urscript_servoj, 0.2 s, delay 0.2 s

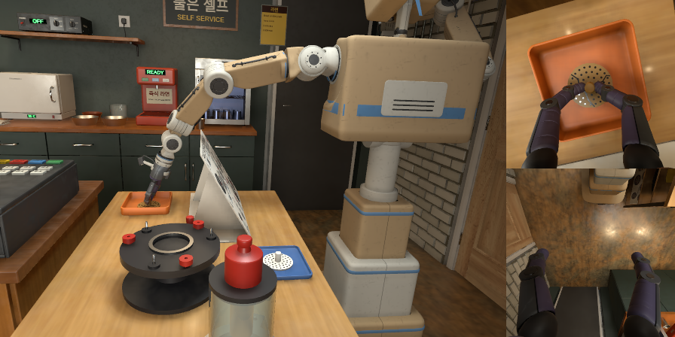R joints 142 5 -117 78 -84 54 64, 385 -139 474, 0 0 -100, 0 100 0, 126, tips 0 -74 146, 0 74 147. L joints -12 83 -53 54 -18 6 -114, 101 811 30, 6 37 -93, 99 -16 0, 10, tips 0 12 146, 0 -14 146. Torso joints 607. Base. Camera -1052 566 480, 96 -11 -27, -10 -99 4
servoj([2.4721, 0.0817, -2.0391, 1.3656, -1.4648, 0.9410, 1.1129]) # right
rq_move(0) # right
set_thumb([0.000, -0.074, 0.146]) # right
set_index([0.000, 0.074, 0.147]) # right
servoj([-0.2050, 1.4473, -0.9297, 0.9425, -0.3077, 0.1019, -1.9889]) # left
rq_move(235) # left
set_thumb([0.000, 0.012, 0.146]) # left
set_index([0.000, -0.014, 0.146]) # left
set_torso([0.607])
set_base([0.000, 0.000, 0.0000])

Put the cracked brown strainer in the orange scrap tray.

servoj([2.4723, 0.0801, -2.0392, 1.3644, -1.4651, 0.9417, 1.1129]) # right
servoj([-0.2111, 1.4486, -0.9308, 0.9468, -0.2977, 0.0986, -1.9823]) # left
rq_move(225) # left
set_thumb([0.000, 0.016, 0.146]) # left
set_index([0.000, -0.017, 0.146]) # left
set_base([0.000, 0.000, 0.0001])
